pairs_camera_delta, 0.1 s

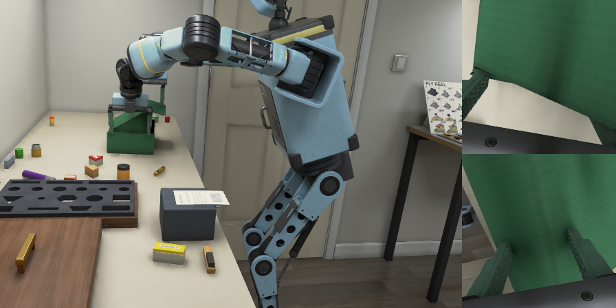R -289 -182 1520, -6 96 28, -98 -1 -17, 64. L -338 -80 1403, -11 90 42, 98 4 18, 110. Base. Camera 434, 9 -96 -28

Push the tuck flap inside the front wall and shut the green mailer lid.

R: position x=-8 y=+6 z=+2 rotation rx=-0.9 ry=-1.6 rz=+5.2 grip=-1 | L: position x=-1 y=+13 z=+5 rotation rx=-0.5 ry=-0.2 rz=+0.2 | base forward=+0 left=+0 turn_left=+0.0
